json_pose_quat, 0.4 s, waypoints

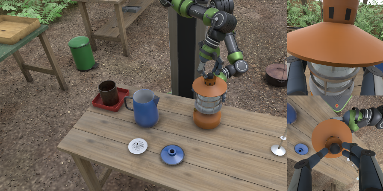R 502 241 309, -9 9 -99, -69 72 13, 35, tips 0 -26 145, 12 25 147, -12 25 147. L 498 241 184, 97 -21 -9, -21 -98 0, 126, tips 0 75 145, 12 -74 146, -12 -74 147. Base. Camera 1415 343 1002, -67 -33 -66, -35 93 -11
{"right": {"position": [0.502, 0.241, 0.309], "rotation": [0.027, 0.372, -0.926, -0.060], "gripper": 0.035, "thumb": [0.000, -0.026, 0.145], "index": [0.012, 0.025, 0.147], "middle": [-0.012, 0.025, 0.147]}, "left": {"position": [0.498, 0.241, 0.184], "rotation": [0.072, 0.733, -0.078, 0.671], "gripper": 0.126, "thumb": [0.000, 0.075, 0.145], "index": [0.012, -0.074, 0.146], "middle": [-0.012, -0.074, 0.147]}, "base": [0.000, 0.000, 0.000]}

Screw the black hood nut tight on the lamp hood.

{"right": {"position": [0.503, 0.240, 0.306], "rotation": [0.034, 0.534, -0.843, -0.051], "thumb": [0.000, -0.027, 0.145], "index": [0.012, 0.026, 0.147], "middle": [-0.012, 0.025, 0.146]}, "left": {"middle": [-0.012, -0.074, 0.146]}}
